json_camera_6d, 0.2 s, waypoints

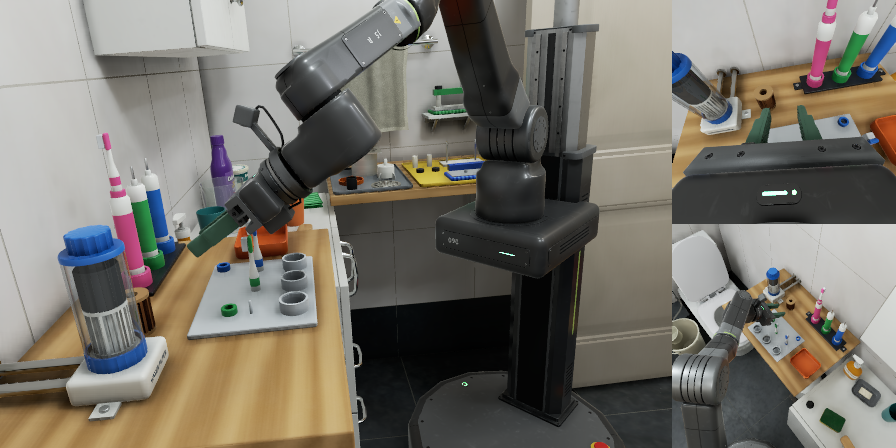R -169 19 636, -79 57 24, 5 -32 95, 38. Camera 313, -7 -95 -32
{"arm": {"position": [-0.169, 0.019, 0.636], "rotation": [-0.613, -0.758, -0.224, 0.052, -0.321, 0.946], "gripper": 0.038}}

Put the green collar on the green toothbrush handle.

{"arm": {"position": [-0.134, 0.059, 0.627], "rotation": [-0.626, -0.756, -0.191, 0.104, -0.323, 0.941], "gripper": 0.038}}
